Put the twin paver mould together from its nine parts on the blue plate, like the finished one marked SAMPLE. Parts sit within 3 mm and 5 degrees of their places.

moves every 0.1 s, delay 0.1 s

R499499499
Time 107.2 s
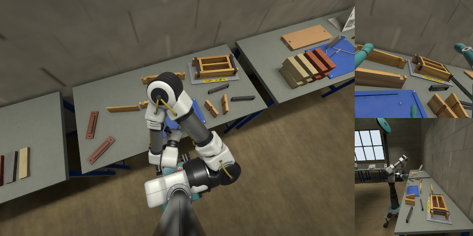C569 R508684336513514598599508486175t500404700i583548700m417548700e497599312

R499497498
R499492498e502493499
R500486498e502486499
R500478498e503479498
R500472498e505472499
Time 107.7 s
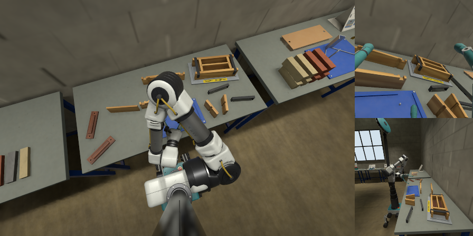C569 R508684337513514598599508486175t500404700i583548700m417548700e497597313

R499466499e509466499
R499462499e512462499
R499464499e509464499
R499465499e507466499
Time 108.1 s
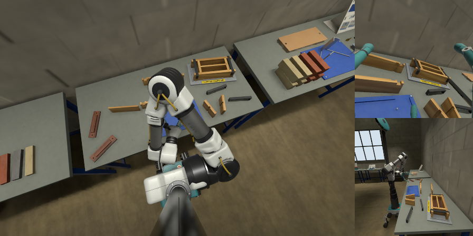C569 R507683342513514598599508486175t500404700i583548700m417548700e499595317

R499468499e504469500
R499467499e504468500
R499468498e503469500
R499468498e503470500
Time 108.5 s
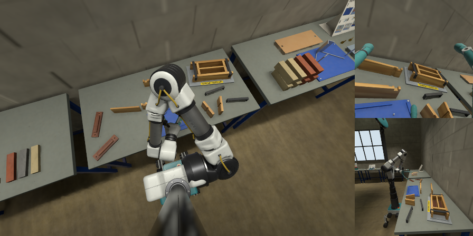C568 R506682344513514598599508486175t500404700i583548700m417548700e500595319

R499470498e501471500
R499470499e501471500
R499470499e501471500
R499469499e502470500
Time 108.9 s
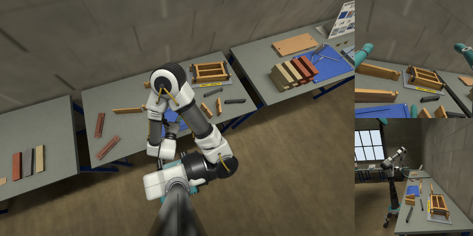C568 R505682346513514598599508486175t500404700i583548700m417548700e499595320

R499469499e502470500
R499471499e500472501
R499474498e496476501
R499480498e495482502
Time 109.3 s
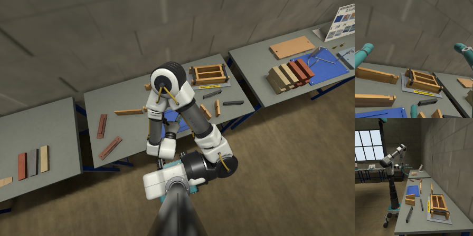C568 R505682346513514598599508486175t500404700i583548700m417548700e499595321

Re496489501
hold
hold
hold
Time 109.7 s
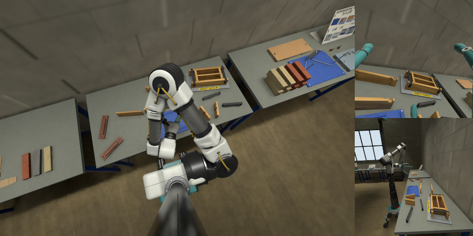C568 R505684346513514598599508486175t500404700i583548700m417548700e498598321

hold
B495500500
B487499500
B484499500
B490499500
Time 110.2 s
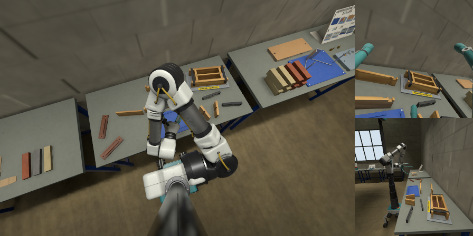C569 R505684346513514598599508486175t500404700i583548700m417548700e499598320

B496504500
B499513500
R497499501 B499524500
B499534500
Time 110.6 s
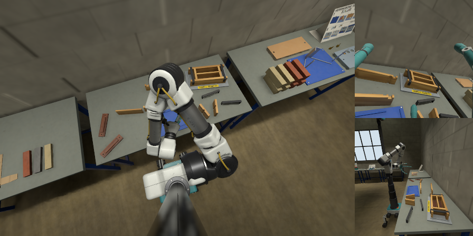C569 R503684346513514598599508486175t500404700i583548700m417548700e493598319

B499543500
B498551500
B497557500
B497563500
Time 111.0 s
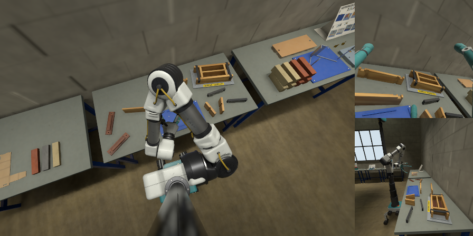C569 R502684345513514598599508486175t500404700i583548700m417548700e491598318

B498566500
B497569500
B497570500
B497570500
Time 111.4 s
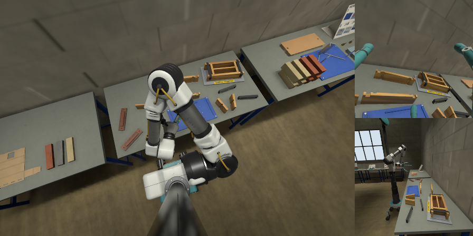C569 R503684346513514598599508486175t500404700i583548700m417548700e493598319

B497567500
B497564500
B498559500
B498552500
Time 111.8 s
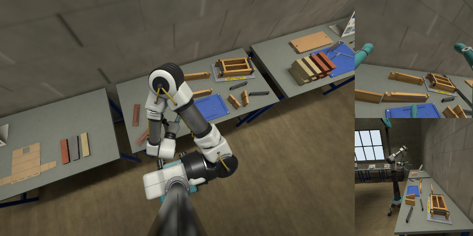C568 R505684347513514598599508486175t500404700i583548700m417548700e496598321

B498544500
B498536501
B499527501
B499516500
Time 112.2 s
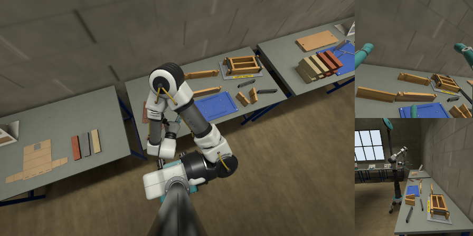C568 R507684347513514598599507486175t500404700i583548700m417548700e500598322

B500506500
hold
hold
hold
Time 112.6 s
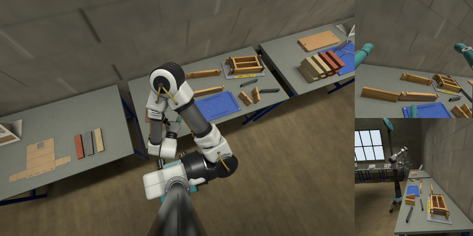C568 R507684347513514598599508486175t500404700i583548700m417548700e501598323

hold
hold
hold
hold
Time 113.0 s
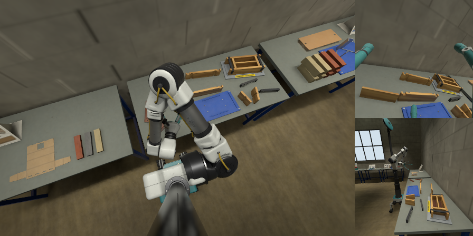C568 R505684346513514598599508486175t500404700i583548700m417548700e498598321

hold
hold
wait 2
R499500498499500500500
R498502497498501500500
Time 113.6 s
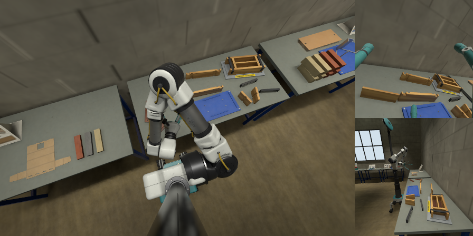C568 R505684346513514598599508486175t500404700i583548700m417548700e498598322

R497505495497501501500
R497507494495501501500
R496510493493501501500e509505511
R495512491491502501500e512506514
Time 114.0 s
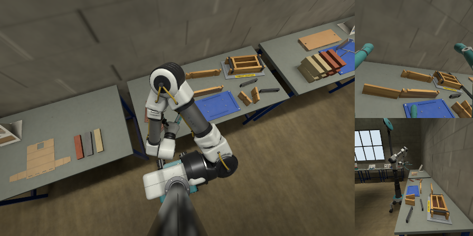C568 R505686345514519597598508484175t500404700i583548700m417548700e500598323

R494515489490503502500e512508517
R492517488488503502500e514509518
R490518486486503502500e516510519
R489519483484503503500e519511521
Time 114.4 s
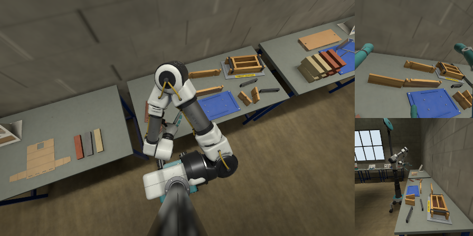C568 R503693342517531594598508480175t500404700i583548700m417548700e503601328

R488519481483503503500e521513523
R486520479481503504500e524515524
R484519478480503505500e527517526
R482518476478503505500e530519527
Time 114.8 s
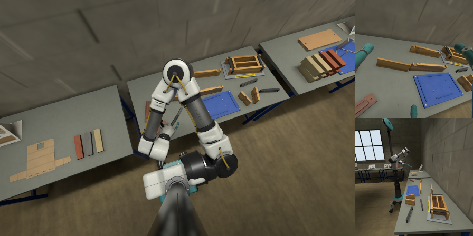C568 R499700335518549585597507475175t500404700i583548700m417548700e510606335

R480516475476503506500e533522528
R478513474475503507500e536524528
R476510473474503508500e537528528
R475506473473503510500e541530527
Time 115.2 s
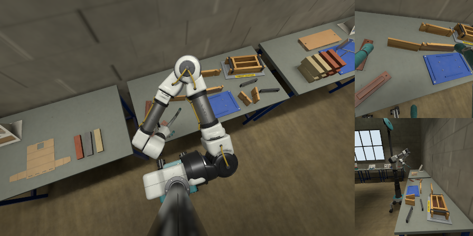C569 R492707326517571568595506470175t500404700i583548700m417548700e520613344

R473501475472503511500e545534527
R471496477472502513500e548536525
R470491481471502514500e551539523
R470485485471502516500e554541520
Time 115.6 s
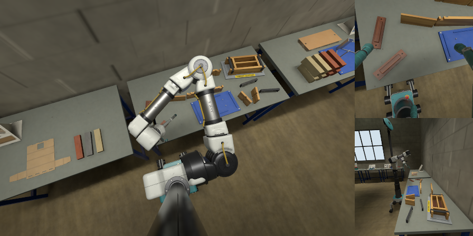C569 R483708317508590543593508465175t500404700i583548700m417548700e533623352

R470479491472503517500e557542518
R472473498473503520500e560545513
R474467507474504522500e563548509
R478462516475504524500e568548504
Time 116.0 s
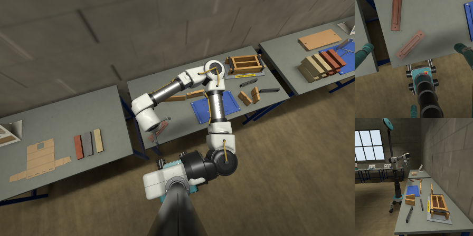C569 R473701314490599514590515458175t500404700i583548700m417548700e551637356

R483458525477505525500e569547499
R489454536479506527500e570547493
R495451545481507529500e572549486
R502451553482508531500e572550480
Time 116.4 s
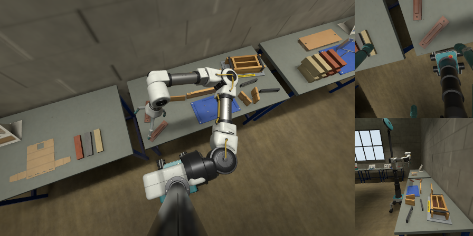C569 R466686322463592491581528448175t500404700i583548700m417548700e571651355

R505455556484508532500e566549476
R505464554486507531500e557549474
R499475547487505530500
R489487538488503529500
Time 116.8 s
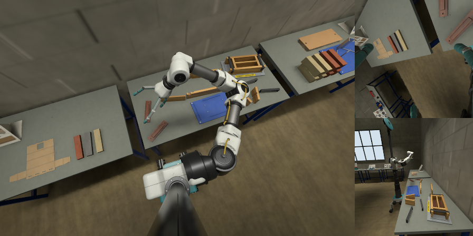C569 R465673338433572480565543437175t500404700i583548700m417548700e588666348

R478499529487502529500
R469510522486502528500
R463518518485502528500
R461526517484504527500e491565475
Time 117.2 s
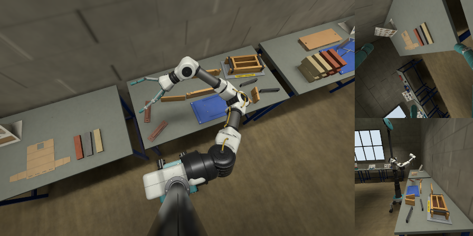C569 R456672346415545473549550429175t500404700i583548700m417548700e590684342

R461532518484507526500e490566470
R464540521484511524500e490565465
R468548524484515522500e489566459
R472556527483519520500e489566453
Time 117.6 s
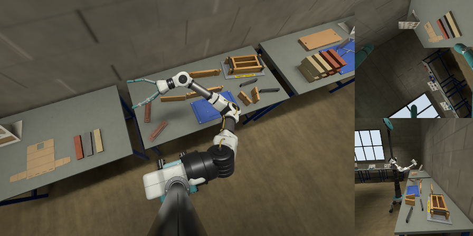C569 R444682353404516475529547417175t500404700i583548700m417548700e586704333

R478562528481522517500e489564447
R483565525475524515500e489561442
R489558520465524515500e488558436
R495540514449521519500e486554432
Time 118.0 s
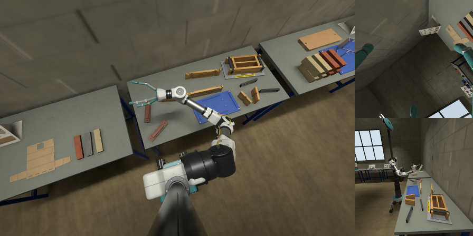C569 R438700364400494497501526404175t500404700i583548700m417548700e582724316

R502514509433515526500e483548433
R509488506421506533500e482539438
R514468505415497539500
R519457504414488543500
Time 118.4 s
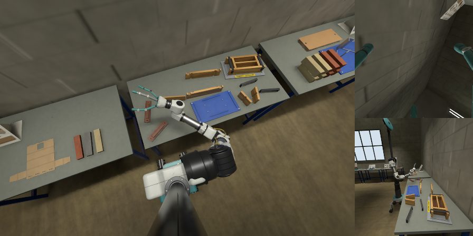C569 R440699369407471522495449414175t500404700i583548700m417548700e577737298

R521455503415481546500
R522458501418476548500
R521465500421473548500
R518476500425471546500
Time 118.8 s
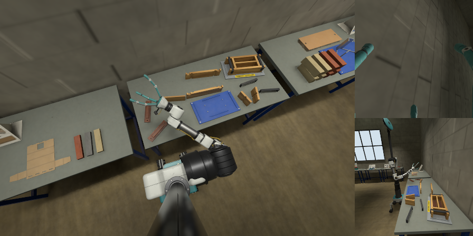C569 R448685371420454538546412490175t500404700i583548700m417548700e571743285

R512488501430470541500
R503504502435471533500
R492521502442472522500
R481541501450474508500e505499500
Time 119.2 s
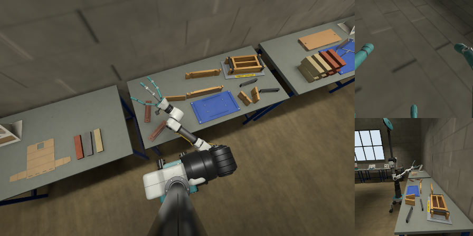C568 R451684373424455547565456562175t500404700i583548700m417548700e567745278

R473561499460475493500e513495513
R471578494471474479500e519491525
R477589489482473469500e525486535
R490592486490472464500e528482542
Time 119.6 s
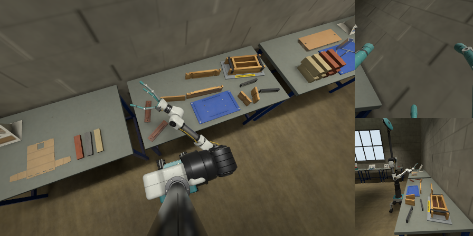C568 R442709373409483537541477589175t500404700i583548700m417548700e572743283

R505586483497470463500e529478546
R518577481501468465500e529474549
R527563478504466468500e525471550
R530549476506463472500e519469553
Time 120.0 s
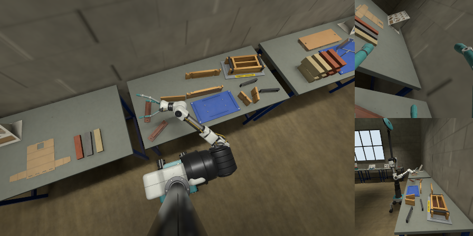C569 R444737365402520506500471596175t500404700i583548700m417548700e580736297

R526534475508462476500
R515522476510462480500
R502512479511466483500e484470555
R488507483512470486500e474471552
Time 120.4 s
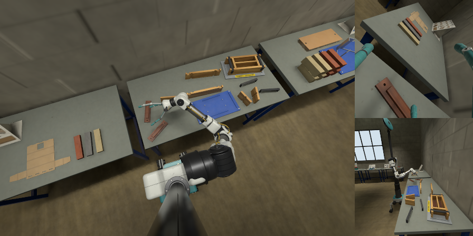C569 R450748355414543473457467584175t500404700i583548700m417548700e580727313

R479504487513474487500e468472549
R474503490514477487500e463472545
R472502493515479487500e461472542
R474502496515481487500e462470539
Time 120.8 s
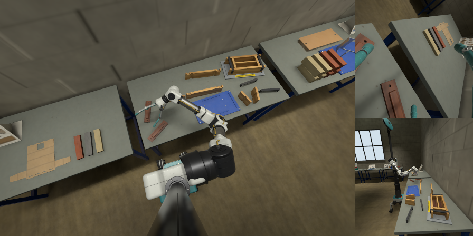C569 R445751351430559459432464564175t500404700i583548700m417548700e569719327

R476501498516482488500e463469536
R480501501516483488500e465468532
R484500505517484487500e466467529
R488500507516485487500e468466527
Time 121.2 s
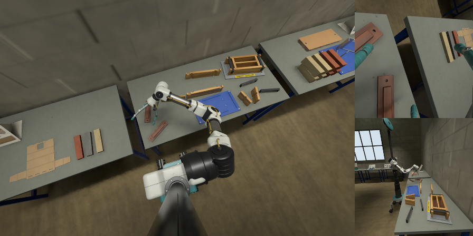C569 R439753351447574458417465543175t500404700i583548700m417548700e558709338

R490498510516486487500e469466524
R493498512516487487500e473466521
R495496514516488488500e473466519
R497495516516489488500e476466517
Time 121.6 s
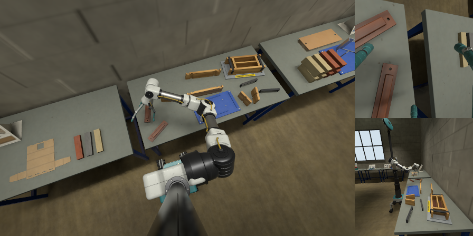C569 R438753355464587465407472524175t500404700i583548700m417548700e549699345

R499494518515491488500e477467515
R501493519514492488500e479469513
R501492519514492489500e480471511
R502491519513493490500e482471510
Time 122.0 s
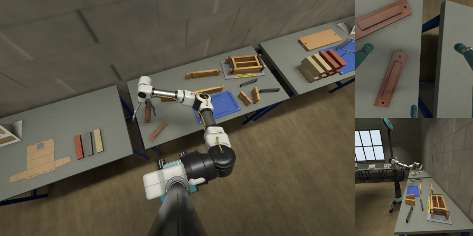C569 R440752362479595477402481511175t500404700i583548700m417548700e542689349

R502490518512494490500
R503489518511495491500
R503489517510495492500e486479505
R503489516510496493500e488479505
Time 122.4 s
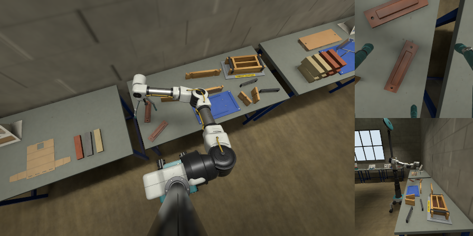C569 R441750369489599488401490503175t500404700i583548700m417548700e537681351

R503490514509496493500e490481504
R503491512508497494500e491484503
R502492510506497495500e492487502
R502493508505498496500e493489502
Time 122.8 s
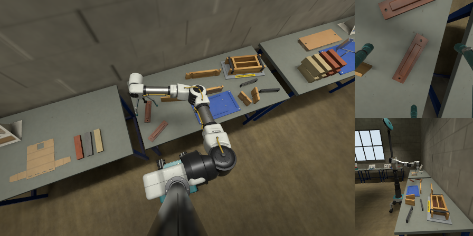C569 R443747374497600496400497498175t500404700i583548700m417548700e534676353

R501494506504499497500
R501495504503499497500
hold
R500498501
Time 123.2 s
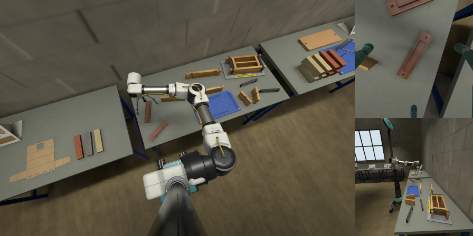C569 R444746376500600499400500497175t500404700i583548700m417548700e533673353

hold
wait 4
R499498498
R498498497
hold
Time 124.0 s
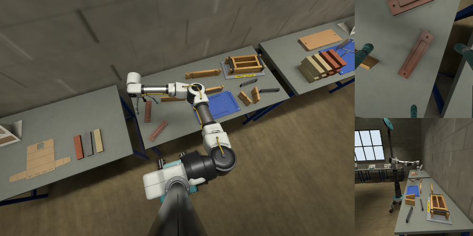C569 R444745376500600500400500497175t500404700i583548700m417548700e532673353

hold
hold
hold
R497508499t500504500i497498500m503498500
R495518500t500509500i492495500m508495500
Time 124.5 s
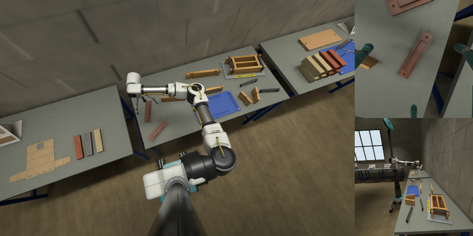C569 R443746376500600500400500497175t500405700i582547700m418547700e532673353

R492532501501501500500t500512500i490494500m510494500
R490540501t500511500i490495500m510495500
R490542501t500511500i490495500m510495500
R491537502t500511500i490495500m510495500
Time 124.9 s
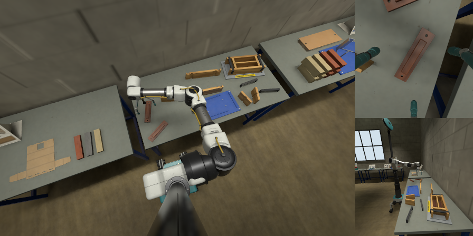C569 R441757377500600500400500498146t500421700i569540700m431540700e529679350

R493525500t500511500i491494500m509494500
Rt500511500i491494500m509494500
R498504499t500511500i491494500m509494500
Rt500511500i490495500m510495500
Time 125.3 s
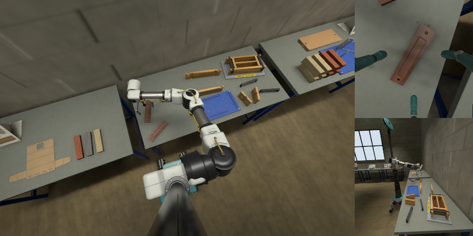C569 R439763377500600500400500498116t500436700i556532700m444532700e526682349

Rt500511500i490495500m510495500
Rt500511500i490494500m510494500
Rt500512500i490494500m510494500
Rt500512500i490494500m510494500
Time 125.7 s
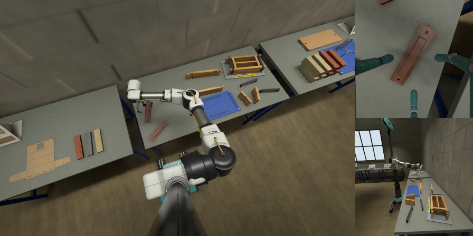C569 R439763378500600500400500498086t500451700i543525700m457525700e526682349

Rt500512500i490494500m510494500
Rt500512500i490494500m510494500
R500505498t500505500i490494500m510494500
R500514498t500505500i495497500m505497500
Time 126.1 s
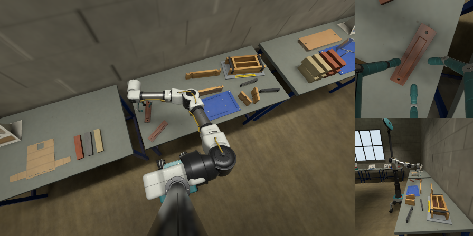C569 R439764378500600501400500498057t500466700i531518700m469518700e526682349

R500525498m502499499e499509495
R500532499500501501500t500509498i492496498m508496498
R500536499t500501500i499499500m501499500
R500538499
